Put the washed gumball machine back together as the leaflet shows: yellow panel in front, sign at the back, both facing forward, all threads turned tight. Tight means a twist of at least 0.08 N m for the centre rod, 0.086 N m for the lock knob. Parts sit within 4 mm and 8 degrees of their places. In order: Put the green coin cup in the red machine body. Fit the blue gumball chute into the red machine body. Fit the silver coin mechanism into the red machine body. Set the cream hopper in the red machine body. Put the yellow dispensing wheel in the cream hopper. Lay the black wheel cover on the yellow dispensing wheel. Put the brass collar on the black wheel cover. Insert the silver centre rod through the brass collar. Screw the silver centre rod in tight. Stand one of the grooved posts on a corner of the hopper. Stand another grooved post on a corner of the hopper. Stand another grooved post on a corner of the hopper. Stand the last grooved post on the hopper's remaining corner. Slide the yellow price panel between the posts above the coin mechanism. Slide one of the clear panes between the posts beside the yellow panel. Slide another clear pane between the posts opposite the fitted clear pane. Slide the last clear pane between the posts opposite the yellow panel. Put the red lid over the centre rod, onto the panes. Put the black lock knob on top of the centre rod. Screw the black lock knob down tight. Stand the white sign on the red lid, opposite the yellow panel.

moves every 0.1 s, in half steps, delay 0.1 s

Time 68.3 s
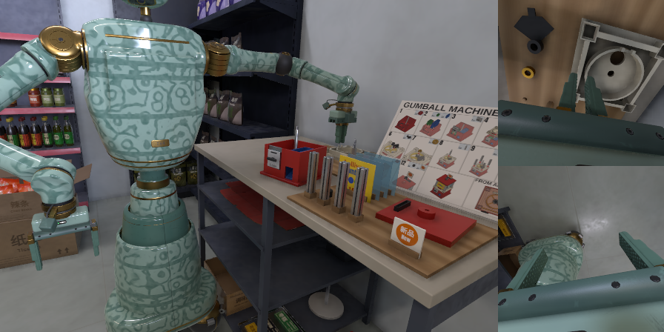C517 R397615404500600501415501448110e332532420 L601564543499600500587501549014e540487575

hold
hold
hold
L500518502500500500523
L500536504
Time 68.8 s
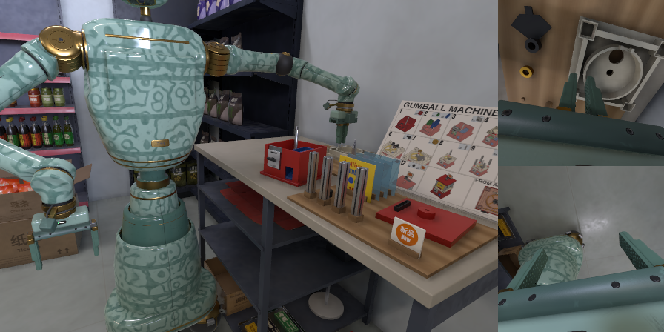C517 R397615404500600501415501448110e332532420 L601564543500600500587500549014e540487575

L500548502
L498548500
L498538498
L498528500
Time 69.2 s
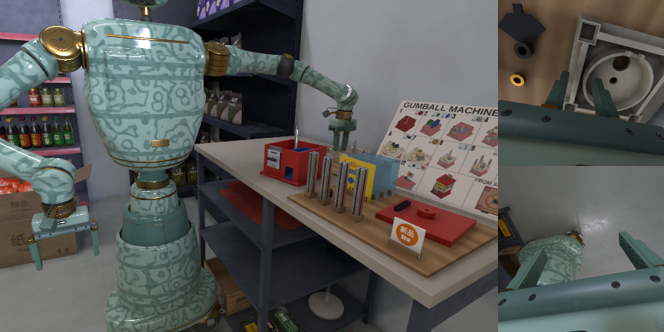C517 R397615404500600501415501448110e332532420 L601573543500600500587500548037e542489572

L500514500
hold
hold
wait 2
L500500502500500500464
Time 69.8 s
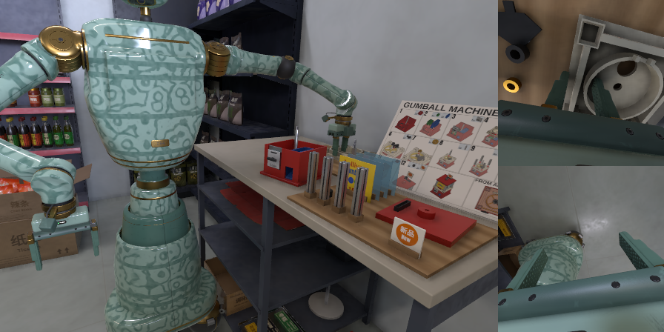C517 R397615404500600501415501448110e332532420 L601577543500600500587500548037e542490571

hold
hold
hold
L498496500
L500478498
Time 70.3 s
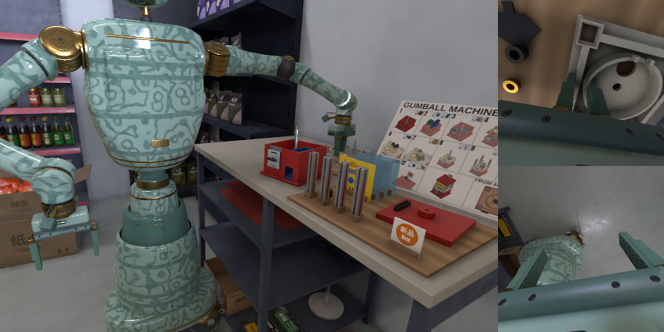C517 R397615404500600501415501448110e332532420 L601577543500600500587500548019e542490571

L500456498500502500500
L500438500500510498500
L500430502500520498500
L500436502502540500500
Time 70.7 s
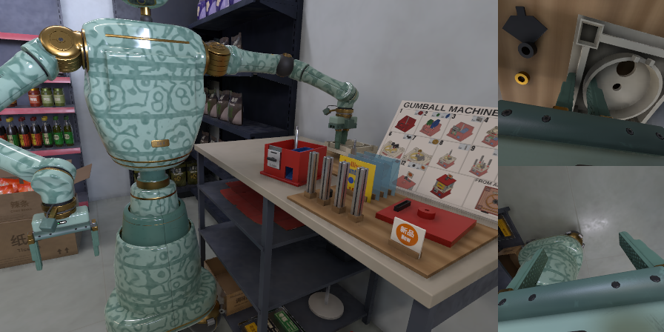C517 R397615404500600501415501448110e332532420 L601568543500600500590500544019e541488573

L500446500502558500500
L500452498500566500500
L498454500500568498500
L496454498500566498500e495500511
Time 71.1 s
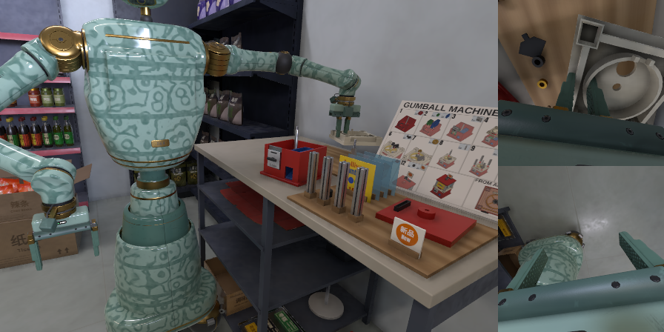C517 R397615404500600501415501448110e332532420 L601557543499600500600501503019e539486576

L495456493500566500500
L491458491500568500500
L487458488500568498500
L482460486500566498500
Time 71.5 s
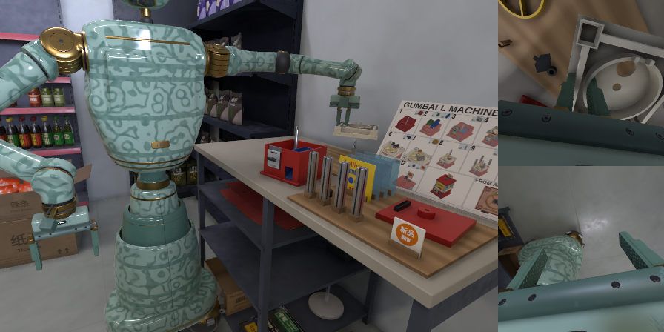C517 R397615404500600501415500448110e332532420 L600548541499600500589501454019e538485578

L480462480500566498500
L478468477500566500500
L475472475500568500500
L473478473500568500500
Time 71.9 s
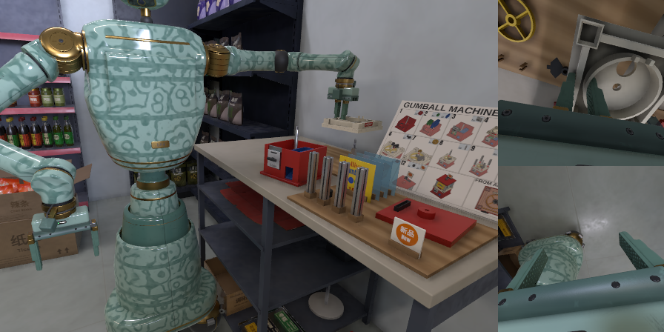C517 R397615404500600501415501448110e332532420 L595541537500600501555501417019e537484579

L471480471498568500500
L469484470498566500500e497506506
L469486470498566500500
L469488470500566500500
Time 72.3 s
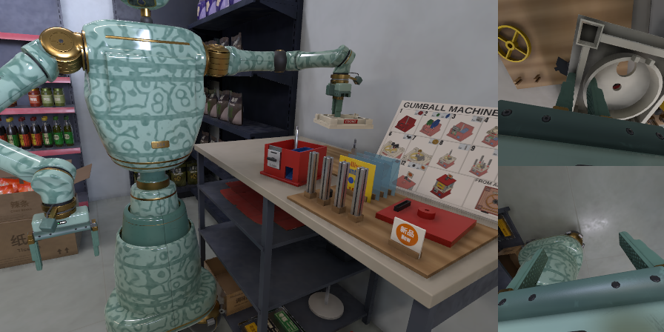C517 R397615404500600501415501448110e332532420 L589537531501600501507501400019e536484580

L469488468500568500500
L467488468498568500500
L469488470498566500500
L473488475500558502500
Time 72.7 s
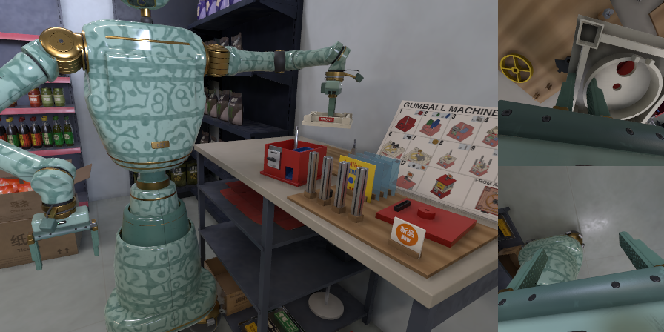C517 R397615404500600501415501448110e332532420 L583535524501600501457501410019e537484580

L476490477500550502500
L482492482498538502500
L485494488498526500500
L493496495498514500500
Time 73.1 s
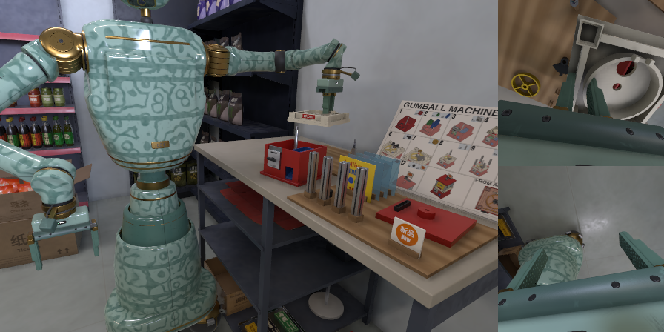C517 R397615404500600501415501448110e332532420 L578534520501600500429501429019e537484579

hold
hold
hold
L485496488500498502500
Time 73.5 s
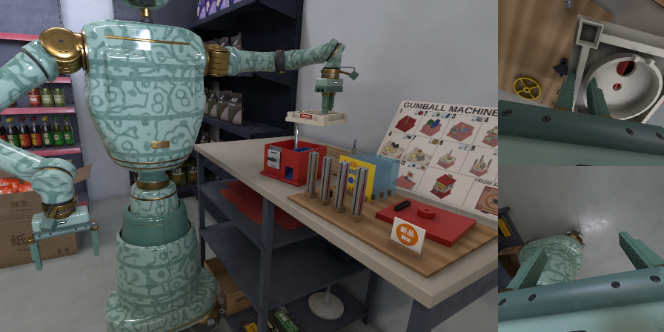C517 R397615404500600501415501448110e332532420 L578534519501600500427501432019e537484580

L471496474
L458498463500500502500
L451498454
L442496445
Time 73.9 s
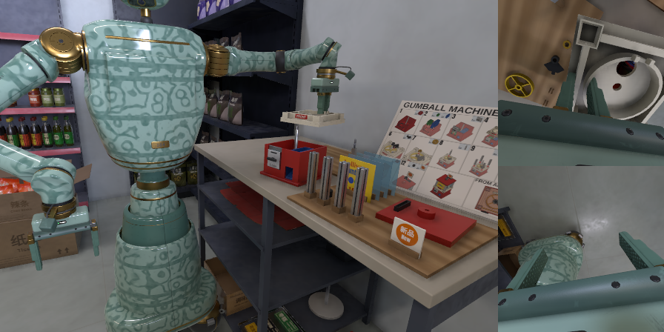C517 R397615404500600501415501448110e332532420 L571534513501600500427501431019e538485578

L438498443
L444500447
L455502457
L471508474
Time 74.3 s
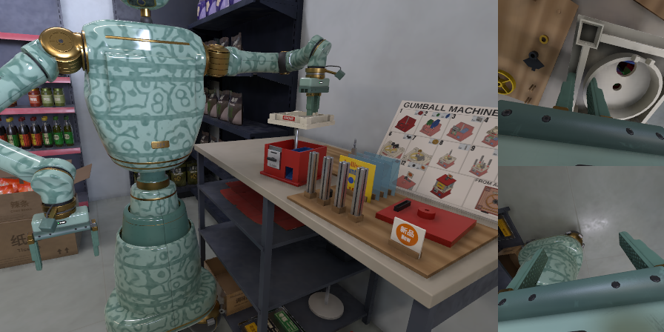C517 R397615404500600501415501448110e332532420 L560534502501600500427501431019e541486572

L485512486500500502500
L494508495
L498502500
hold
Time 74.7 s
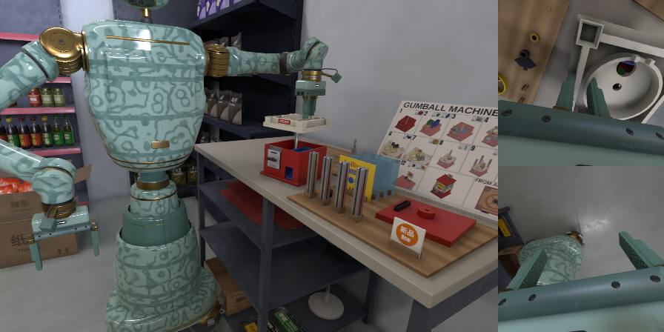C517 R397615404500600501415501448110e332532420 L557536499500600501427501431019e543487570

hold
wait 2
L500500500
L500504500
L500508500
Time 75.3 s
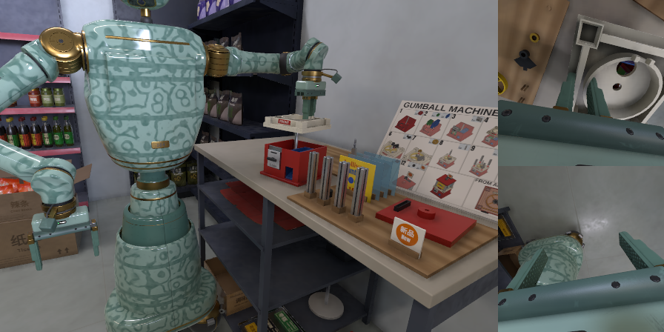C517 R397615404500600501415501448110e332532420 L557537499500600501427501431019e543487570

L500508500498502500500
L500508498
L500508500
L498510500
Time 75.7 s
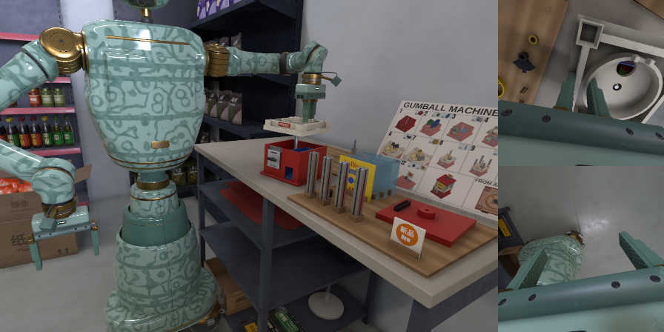C517 R397615404500600501415501448110e332532420 L557539499501600500427501432019e543487570

L498510500
L498508500
L500508500
L500508502
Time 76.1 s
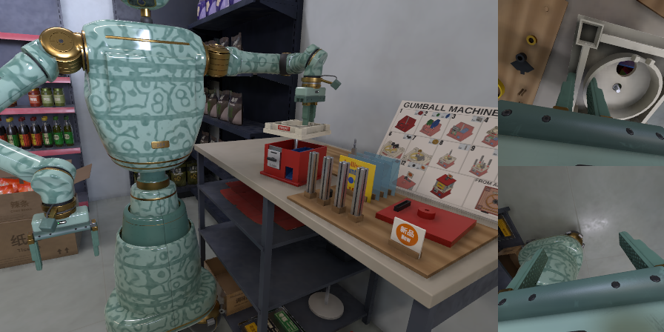C517 R397615404500600501415501448110e332532420 L557542499501600500427501432019e543487570

L498510502
L498510500
L498508500
L500508500
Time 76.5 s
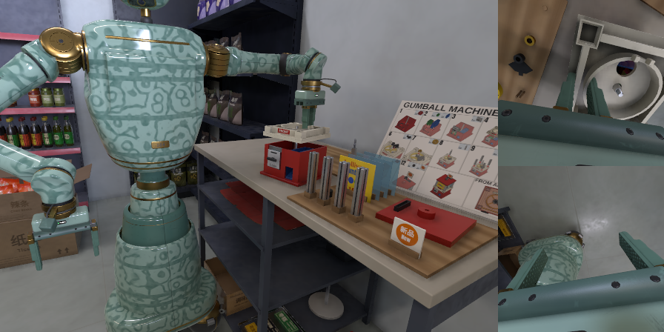C517 R397615404500600501415501448110e332532420 L557544499501600500427501432019e543488570

L500508500
L500508500
L498508502
L498508502
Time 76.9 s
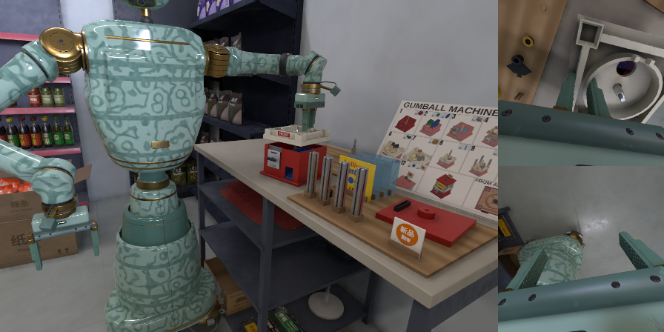C517 R397615404500600501415501448110e332532420 L557547499501600500427501432019e543488570

L498510500
L500510500
L498508500
L498508500
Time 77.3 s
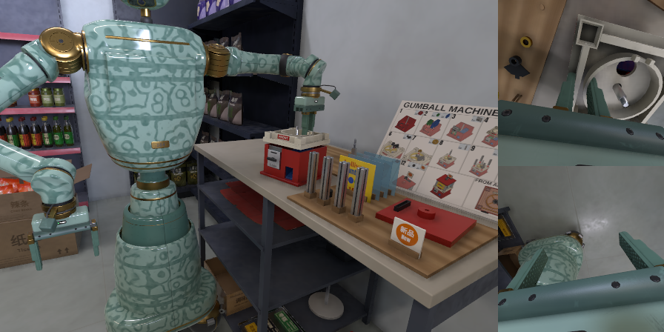C517 R397615404500600501415501448110e332532420 L557549499501600500427501432019e543488570

L498508500
L500508500
L500508500
L500510502
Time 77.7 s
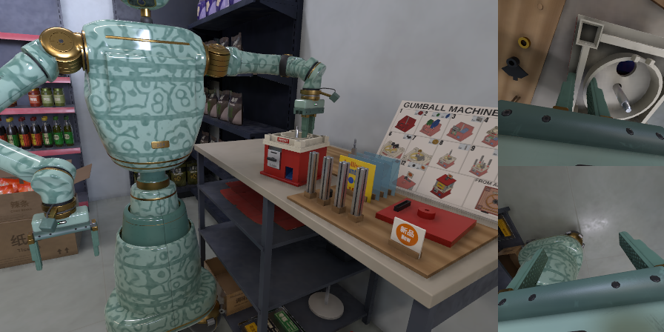C517 R397615404500600501415501448110e332532420 L557552499501600500427501432019e543489569

L498510502
L498506500
L498502500
hold
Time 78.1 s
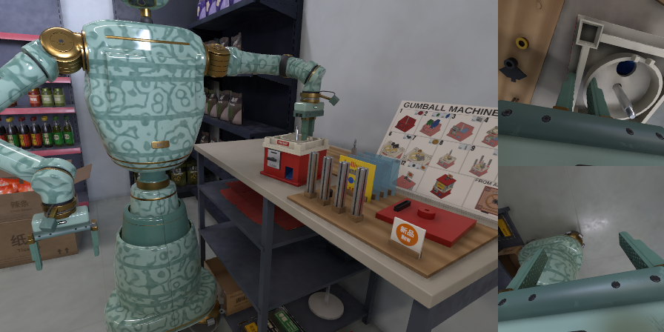C517 R397615404500600501415501448110e332532420 L557554499500600500427500432019e543489569

hold
hold
hold
L500500500500500498511
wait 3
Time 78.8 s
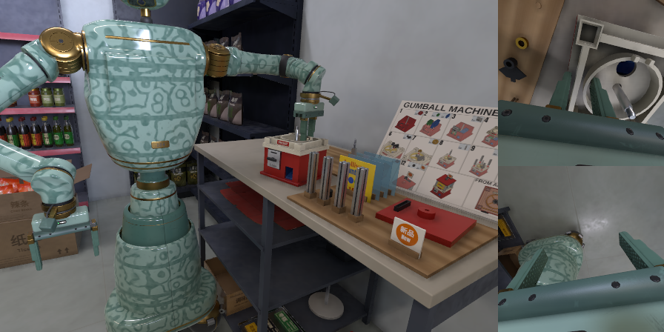C517 R397615404500600501415501448110e332532420 L557554499501600500427501432030e543489569

L500490502
L500470502
L501452508500492500500
L507442527500478500500
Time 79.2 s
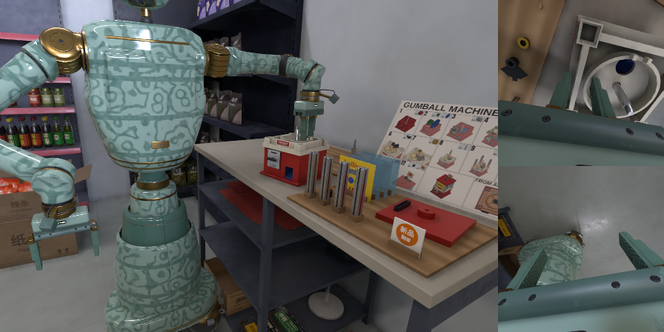C517 R397615404500600501415501448110e332532420 L557551499501600500427501432030e543489570

L514454554500466500500
L521484581500458500500
L525516598500456502500
L527532602502456502500e453478561
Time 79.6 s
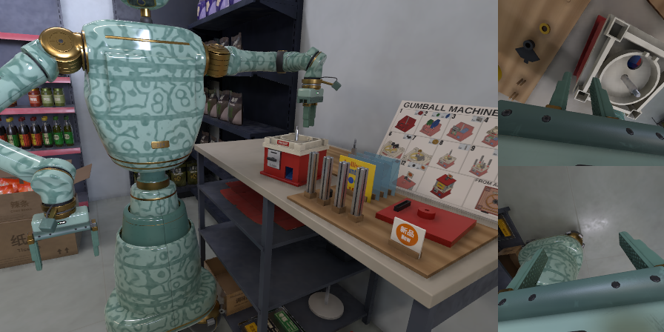C517 R397615404500600501415501448110e332532420 L560543509501600500444501417030e538484579

L527536600502454500500e453486555
L527538600500454500500e454484547
L525538599500456500500e459480538
L525538599500456498500e464486530
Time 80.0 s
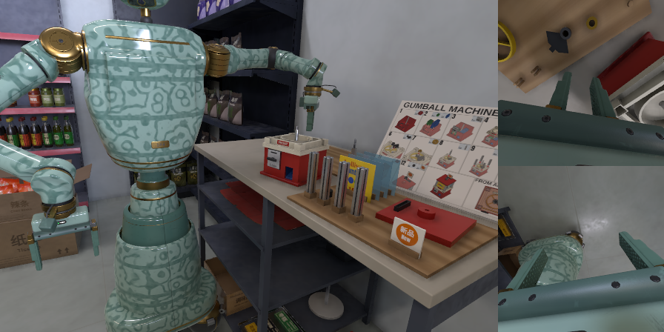C517 R397615404500600501415501448110e332532420 L565551531500600500474500403030e528480590

L525538598500456498500e467492528
L527540600500456500500e473494521
L527538600502456500500e478498518
L525538598502456500500
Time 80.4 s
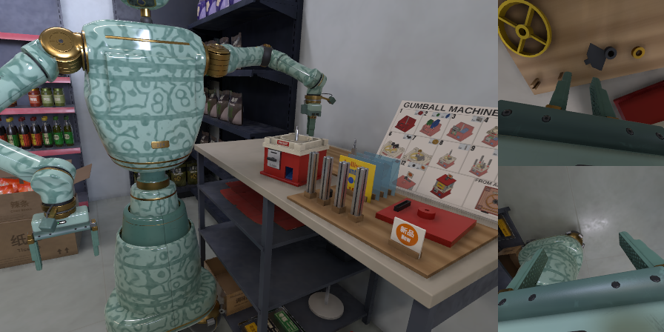C517 R397615404500600501415501448110e332532420 L571559552500600500507500400030e521477596

L524536591500458498500
L521530581500462498500
L517524566500470498500
L513518548500478500500
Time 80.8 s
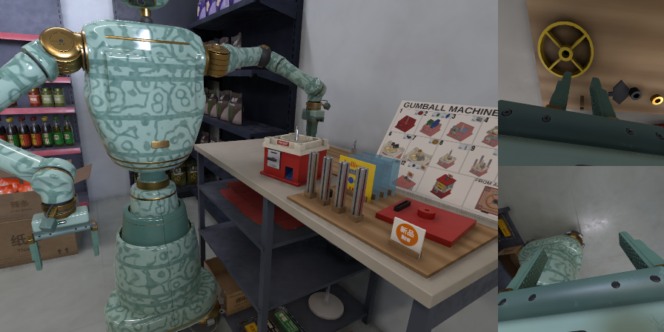C517 R397615404500600501415501448110e332532420 L576567571500600500537500407030e518478598

L509512529500486500500
L504504515
hold
hold
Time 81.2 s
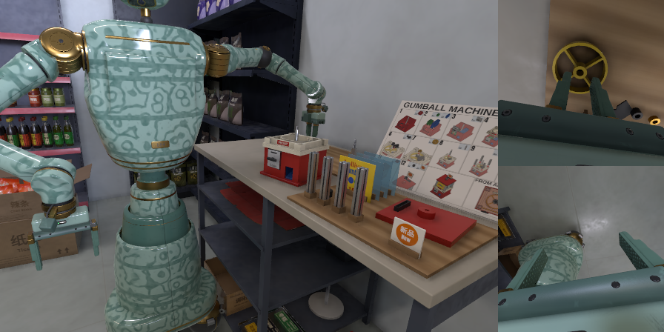C517 R397615404500600501415501448110e332532420 L578570579499600500548500412030e518479598

hold
L498514500500500500511
L498530502500498500500
L498538502
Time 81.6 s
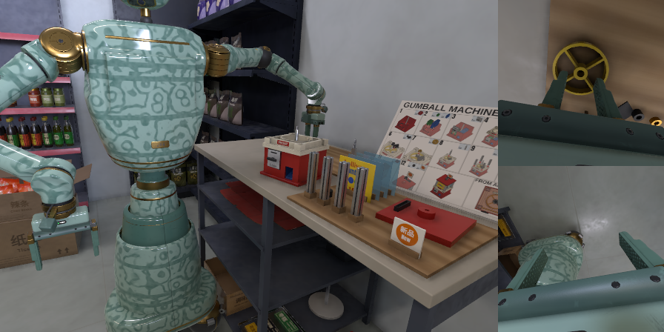C517 R397615404500600501415501448110e332532420 L578572579499600500548500412041e519479598

L500536500
L500528500
L500520500e502512498
hold
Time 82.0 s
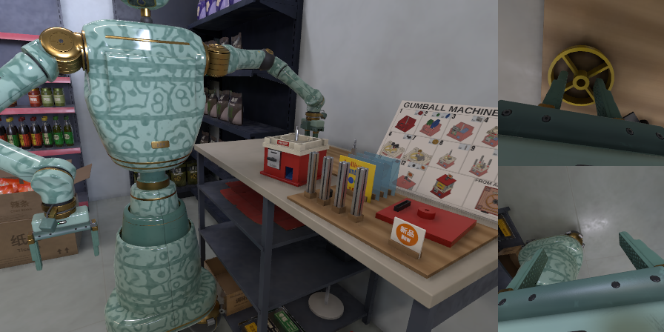C517 R397615404500600501415501448110e332532420 L578579579499600500548500412041e521482596

hold
hold
hold
L500500500500500500460
hold
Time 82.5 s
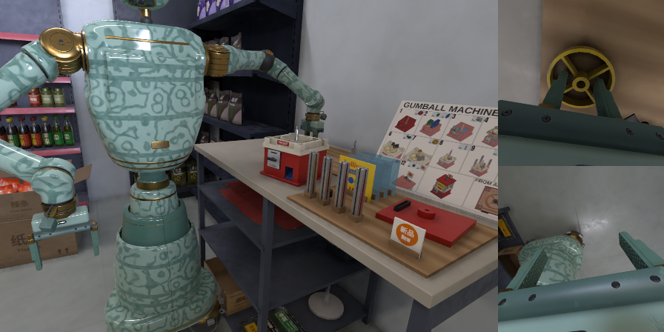C517 R397615404500600501415501448110e332532420 L578580579500600500548500412041e521483596

hold
hold
L498496500
L498482498
L497462494500498500500
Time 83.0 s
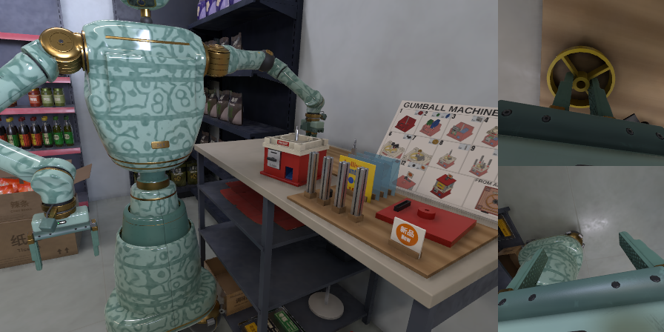C517 R397615404500600501415501448110e332532420 L578580579500600500548500412024e521483596

L489448475500496500500
L481442454500496500500
L476444433500496500500
L471448418500494500500
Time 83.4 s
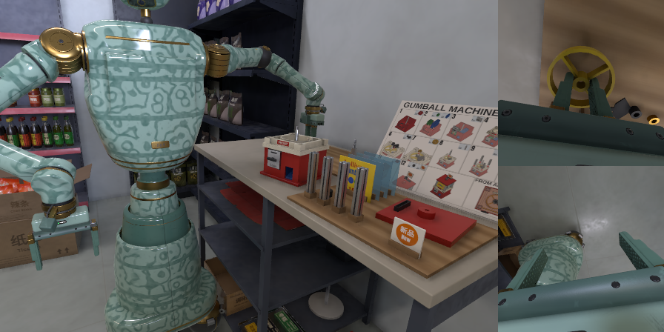C517 R397615404500600501415501448110e332532420 L576570573500600500550500413024e518478598

L468452412500492502500e505484494
L468452410500492502500
L468452410498494502500
L466454410498494502500
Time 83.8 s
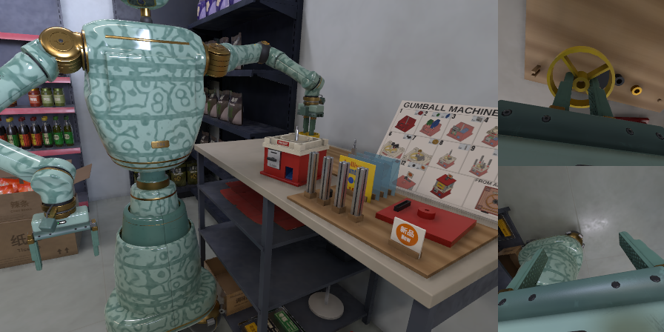C517 R397615404500600501415501448110e332532420 L569559556501600501555500416024e519474597

L466454410500494500500
L468454412500494500500
L468454412500494502500e531508473
L468454410500494502500e538516468
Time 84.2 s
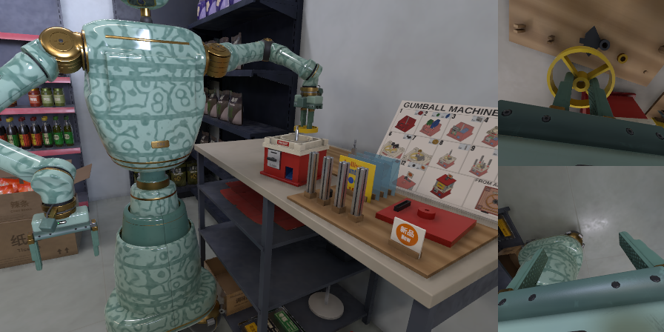C517 R397615404500600501415501448110e332532420 L563549537501600501558500419024e523472593

L468452410500494500500
L468452410498492500500
L466454410498492502500
L468454410500494502500
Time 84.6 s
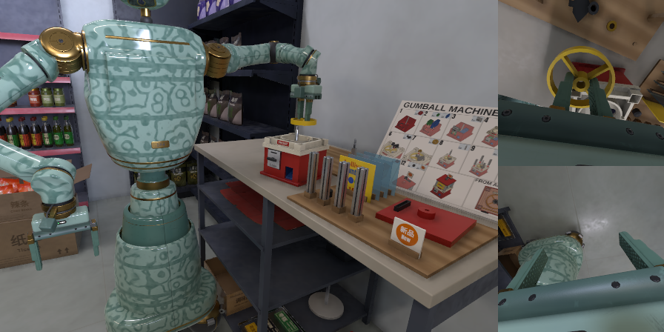C517 R397615404500600501415501448110e332532420 L556539517501600500562500422024e532475585

L468458412500494500500
L468466412500494500500
L471490422500494502500
L479514437500494502500
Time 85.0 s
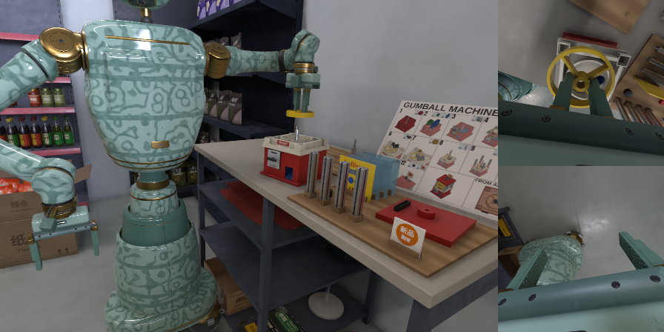C517 R397615404500600501415500448110e332532420 L549530498500600501566500425024e543487569

L486528462
L494530483498498498500
L498518498
L500506502
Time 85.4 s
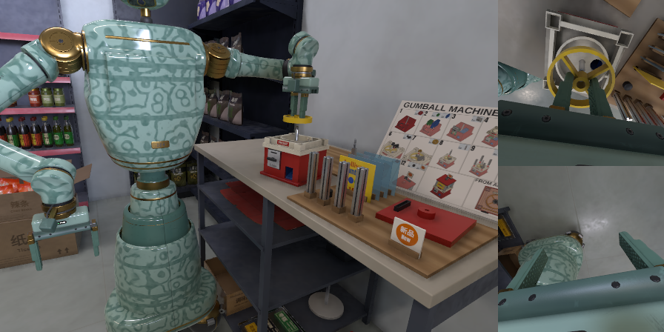C517 R397615404500600501415501448110e332532420 L546535489500600501568500427024e546495560

hold
hold
hold
L500504500
L500508498500500502500
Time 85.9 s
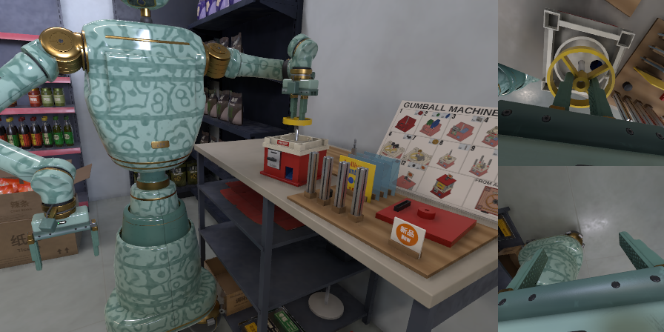C517 R397615404500600501415501448110e332532420 L546535489500600500568500427024e546495560

L500510498
L500510500
L500510500
L500510500
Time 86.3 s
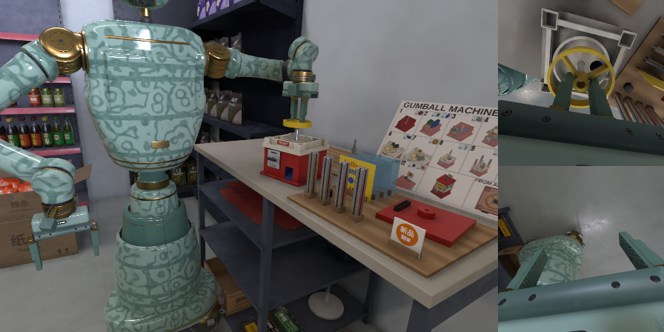C517 R397615404500600501415501448110e332532420 L546538489499600500568500427024e546495560

L500510500
L498510502
L500510502
L500510502
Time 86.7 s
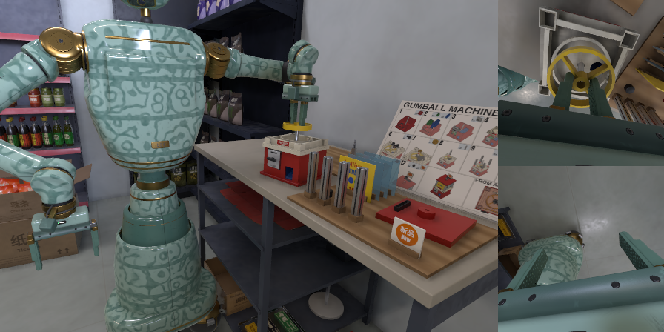C517 R397615404500600501415501448110e332532420 L546540489499600500568500427024e546496561

L500512500
L498512500
L498510500
L498510500
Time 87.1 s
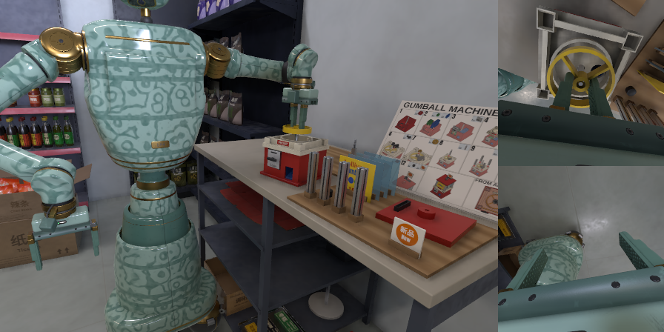C517 R397615404500600501415501448110e332532420 L546543489500600500568500427024e546496561

L498510500
L498510500
L498510500
L498512500
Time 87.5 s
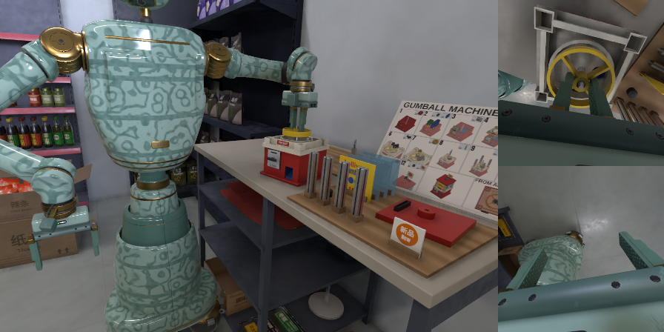C517 R397615404500600501415501448110e332532420 L546545489500600500568500427024e546497561

L498510500
L498510500
L498510498
L498512498
